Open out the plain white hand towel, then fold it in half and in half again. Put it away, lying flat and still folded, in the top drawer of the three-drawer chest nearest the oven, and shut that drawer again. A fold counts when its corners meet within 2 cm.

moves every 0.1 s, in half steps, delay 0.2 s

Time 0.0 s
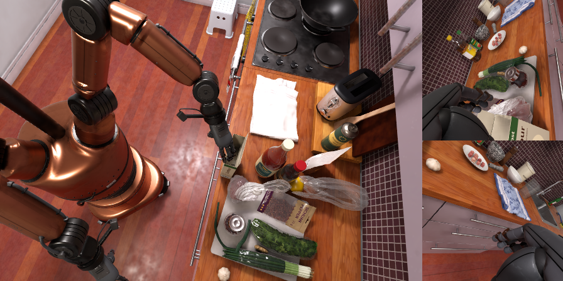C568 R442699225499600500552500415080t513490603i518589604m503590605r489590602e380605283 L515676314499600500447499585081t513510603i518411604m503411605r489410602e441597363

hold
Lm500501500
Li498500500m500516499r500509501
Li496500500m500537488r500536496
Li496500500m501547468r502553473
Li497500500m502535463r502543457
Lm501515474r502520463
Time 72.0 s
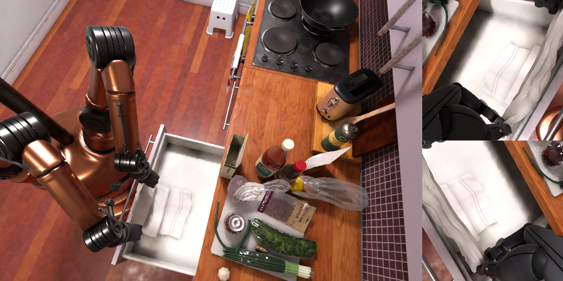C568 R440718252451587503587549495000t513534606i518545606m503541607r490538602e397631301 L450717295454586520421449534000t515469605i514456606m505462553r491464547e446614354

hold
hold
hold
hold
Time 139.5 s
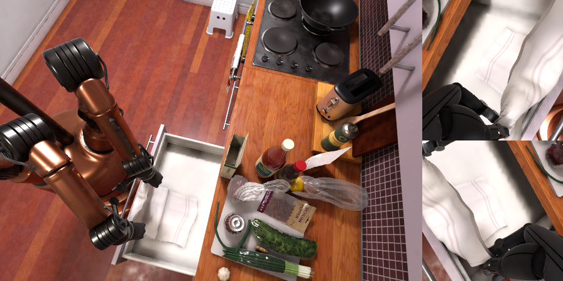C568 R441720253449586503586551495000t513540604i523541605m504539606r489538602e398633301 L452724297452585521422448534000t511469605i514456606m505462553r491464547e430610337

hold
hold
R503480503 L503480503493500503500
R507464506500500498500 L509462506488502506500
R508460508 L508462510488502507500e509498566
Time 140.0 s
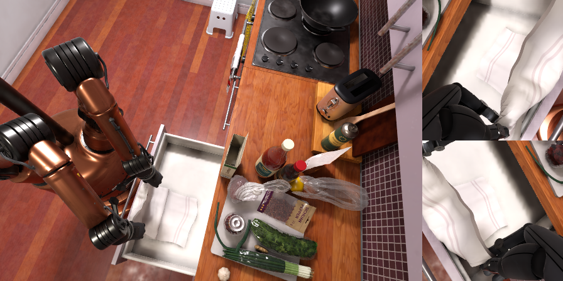C568 R441720253449586503586551495000t513540604i523541605m504539606r489538602e398633301 L452724297453586521422448534000t511469605i514456606m505462553r491464547e430610337

R507466506500500498500 L506468508488502506500e480494534
R504468501501500496500 L506468501489502504500e473494527
R503468503 L505468503489502504500e478496526
R507468506499500498500 L506468508488502506500
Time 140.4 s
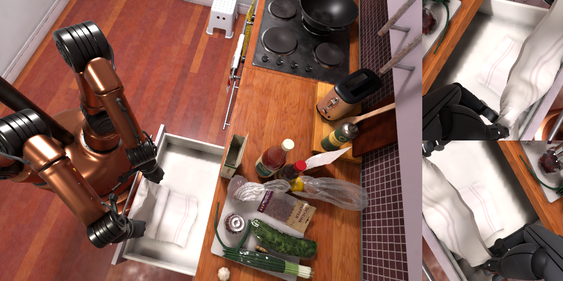C568 R443713255450587503586550495000t513540604i523541605m504539606r489538602e396630303 L453717298449585515424448539000t511469605i514456606m505462553r491464547e431609350

R509470506499500498500 L509470506486502507500
R506488501 L508488502488500506500
R503528497500500502500 L504528499499500504500
R502560492501500504500 L499560496508500502500
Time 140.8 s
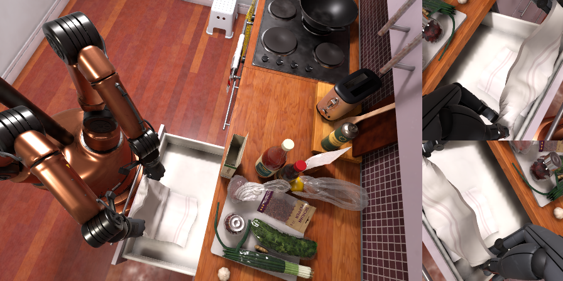C568 R444707255452588503588548495000t513540604i523541605m504539606r489538602e394628304 L455711299446584508427449545000t511469605i514456606m505462553r491464547e426608355

R502564492501500504500 L499562494508498500500
R499558496 L497554493504498499500
R497558495501500504500 L497556493504498499500e602550511
R499566494501500504500 L500564492507498497500e597554489
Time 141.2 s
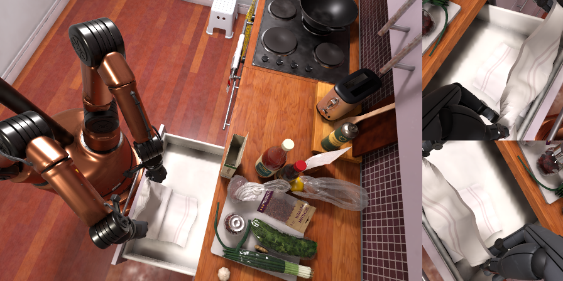C568 R445714254451587503587550495000t513540604i523541605m504539606r489538602e398632302 L455718298444583508428447544000t511469605i514456606m505462553r491464547e441613356

R511568488 L511566486508498494500e586554473
R528562486499500496500 L526558484509496488500e570550465
R540554485498500489500 L539550482508498481500
R545550482499500487500 L545546482509498479500
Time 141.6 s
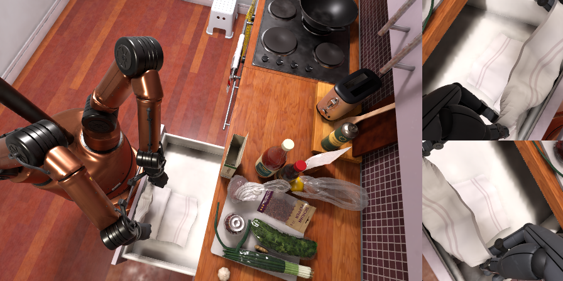C568 R446729253448585504585552495000t513540604i523541605m504539606r489538602e404639299 L456733296446583512426446541000t511469605i514456606m505462553r491464547e463624355

R547548482499500487500 L545544482506498481500
R545548484499500485500 L543542483502500482500
R542546485500500484500e510530463 L538542486498500481500
R538546486500500484500 L534542487496500483500
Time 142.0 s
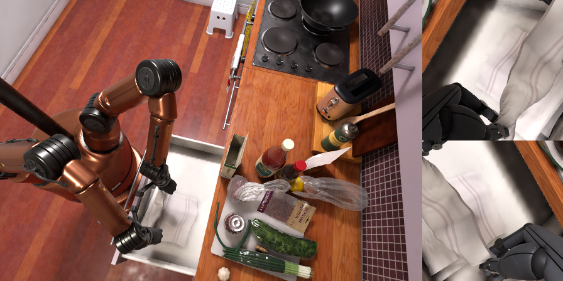C568 R454740249454589503589546495000t513540604i523541605m504539606r489538602e409648293 L464743293455588516420453536000t511469605i514456606m505462553r491464547e473634346

R536548486500500484500 L532542487493500484500
R536550486500500484500 L533542489493500484500
R534546485498500483500 L531542491493500484500
R530542486498502483500 L529538490493500486500
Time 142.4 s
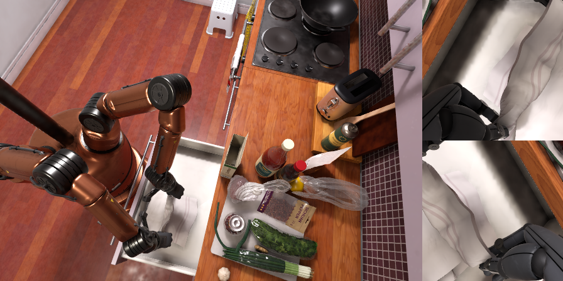C568 R464752245466594502594534495000t513541604i523541605m504539606r489538602e412656286 L473754290468594514414465537000t511468605i514456606m505462553r491464547e480643342

R527540488499502485500 L527536492495498487500
R527540490499502485500 L526536494495498487500
R527540490499502485500 L525534491494498488500
R529538488499502485500 L526534494494498488500
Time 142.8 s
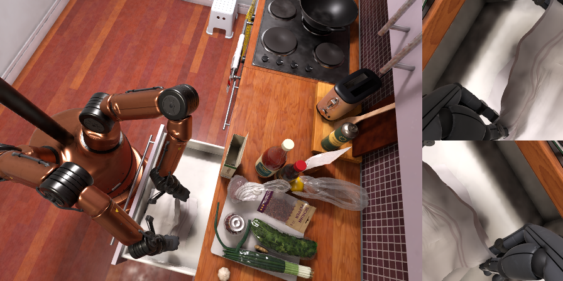C568 R472762242477597501597523494000t513541604i523541605m504539606r489538602e413663279 L480763288478597510411476538000t511468605i514456606m505462553r491464547e486652339

R525534489500502490500 L524530495496498491500
R520526492 L519524496497500495500
R516516493 L515516497
R511510496 L513512499
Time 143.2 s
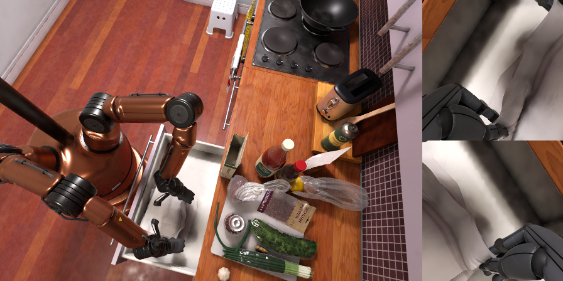C568 R477770240485599501599515493000t513541604i523541605m504539606r489538602e413672274 L485770286485599506409484537000t511468605i514455606m505462553r491464547e489661338

R507506497 L508508500
R504502499
hold
L500498500
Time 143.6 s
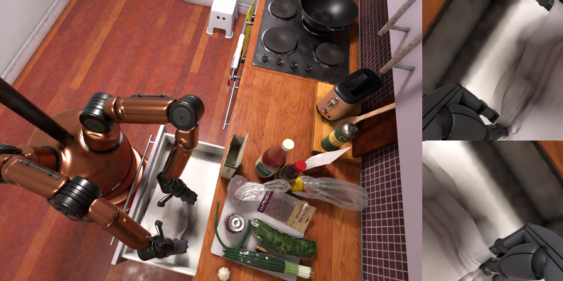C568 R481773239486599501599514492000t513541604i523541605m504539606r489538602e414677274 L489773285487599505409485538000t511468605i514455606m505462553r491464547e490664339

hold
Rt501513495i494493497m500497498r500504501 Lt503484494i503515494m500500501r500500501
Rt500495500i496505501m499512502r498516502 Lt502500498i500499499m500501504r500501504
Rt500479501i497520501m499524500r498526501 Lt502516500i499482500m500500506r500500506
Rt501475501i499523500m499527501r500523500 Lt502520500i499477500m500502507r500502507
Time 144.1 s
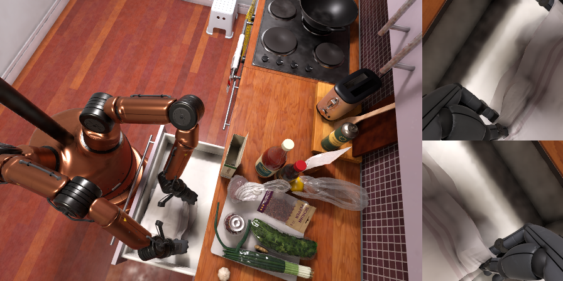C568 R481773239486599501599514492000t513541604i522541605m504539606r489539603e414677274 L489773285487599505409485538000t511468605i514455606m505462553r491464547e490664339

Rt500475500i499519499m500516499r501512499 Lt501520500i499478499m500500503
Rt500485499i499511499m500508499r502507498 Lt500510499i500490499m500500502r500501503
Rr501504499 Li500498499m500500502
Li500501500
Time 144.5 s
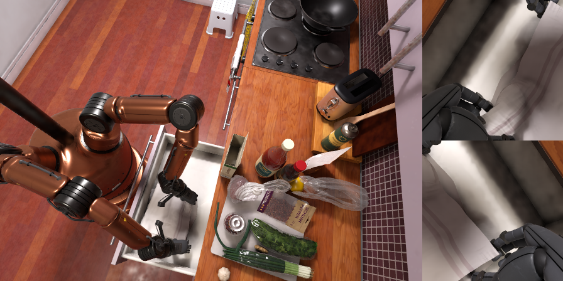C568 R481773239486599501599514492033t513519605i518563606m503565606r489564603e414677274 L489773285487599505409486538024t513486605i513435606m505464560r492466554e490664339

Lm500500502
hold
hold
hold
hold
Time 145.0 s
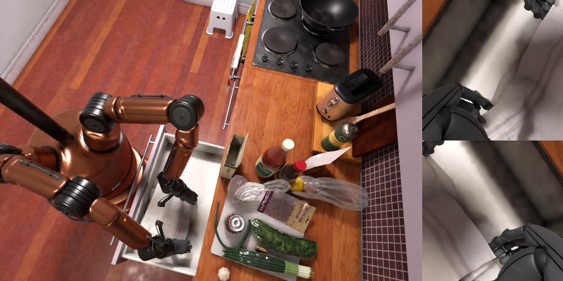C568 R481773239486599501599514492044t513511604i518568605m503568605r489568602e414677274 L489773285487599505409486538029t512489604i513432605m505463562r492466555e490664339

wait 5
R500492502 L502492500
R499480506 L506480499
R498470510 L510472500
R500468510 L512468501
R501478506 L508476502
hold
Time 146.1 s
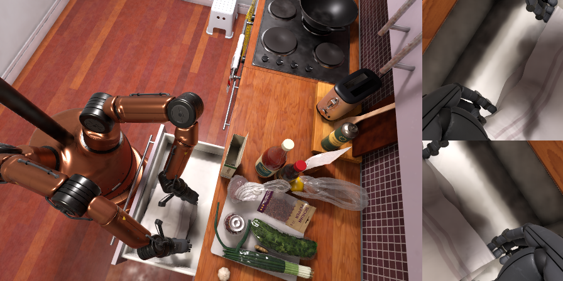C568 R481771240486599501599514492044t513511604i518568605m503568605r489568602e414674275 L490771285487599505409486538029t512490604i513433605m505463563r492466555e489661339

R498498501
hold
hold
hold
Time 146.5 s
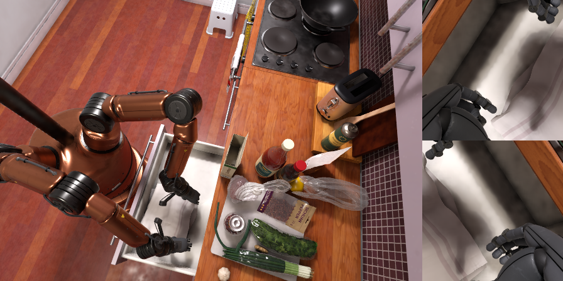C568 R481767241486599501599514492044t513511604i518568605m503568605r489568602e414671276 L491767285487599505409485538029t512490604i513433605m505463563r492466555e488658340

Li500498501m500500501
Lt500505501i501493501m499499511r500501505
Lt500513501i503487501m498486531r499498524
Lt500518499i504485499m498466539r498474543
Lt500515498i502486497m499454528r498450540
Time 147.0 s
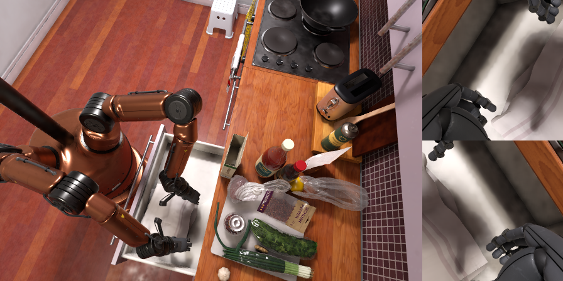C568 R481767241486599501599514492044t513511604i518568605m503568605r489568602e414671276 L491767285487599505409486538032t512491604i513430606m505463566r492466557e488658340

Li503492498m500461512r499452521
Lm500480501r500472504
Lm500490500r500486498
Lr500492499
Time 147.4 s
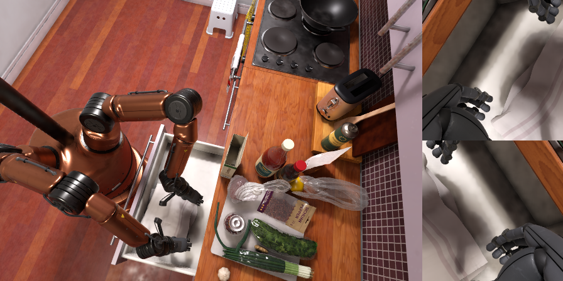C568 R481767241486599501599514492044t513511604i518568605m503568605r489568602e414671276 L491767285487599505409486538081t512509603i517411604m503416606r490420604e488658340

hold
hold
hold
Rt500503500i500499500m500499500r500497500 Lt500483501i500515501m500512499r500512500
Rt500509499i500495499m500497499
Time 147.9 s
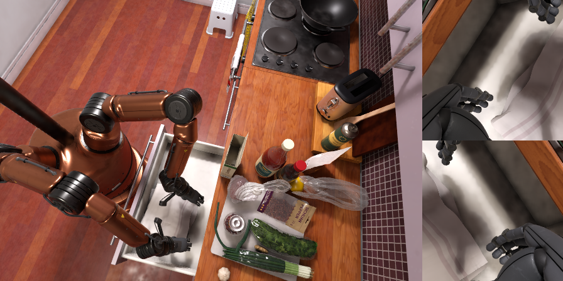C568 R481767241486599501599514492044t513511604i518568605m503568605r489568602e414671276 L491767285487599505409486538081t512510603i518411604m503410606r490410602e488658340

Rt500504500i500498500m500499500 Lt500486501i500512500m500511500r500510499
Rt500509499i500495499m500497499 Lt500488500i500511500m500512500r500511499
Rt500497500i500500501m500499500 Lt500494500i500505500m500512500r500512500
Lt500495500i500505500m500510500r500507500
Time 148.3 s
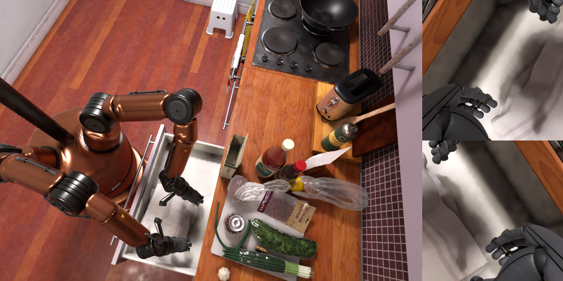C568 R481767241486599501599514492036t513517604i518565605m503566605r490565602e414671276 L491767285487599505409486538056t512494605i518427605m503423605r490423602e488658340

Rt500495501 Lt500497500i500504500r500505500
Li500502500m500499500r500503500
Ri500500499 Lt501491499i500505500m500501500
Lt500498500i500502500
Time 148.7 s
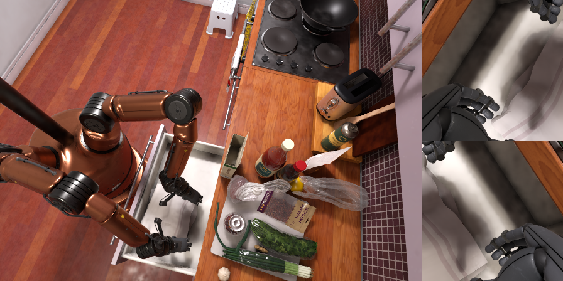C568 R481767241486599501599514492038t513514604i518565606m503565605r490565602e414671276 L491767285487599505409486538040t512487605i518434605m503435605r490433602e488658340

Lt501493499i500506499m500505499
Lt500504500i500499500m500501500
hold
hold
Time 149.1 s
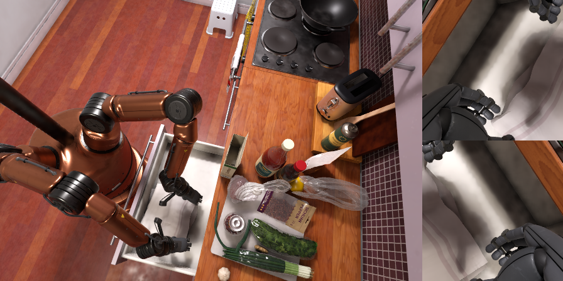C568 R481767241486599501599514492038t513514605i518565605m503565605r490565602e414671276 L491767285487599505409486538031t513481604i518439605m503437605r490435602e488658340

hold
hold
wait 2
R500500500499500498500 L500500500500500498500
R500504502499500496500 L500504500499500496500
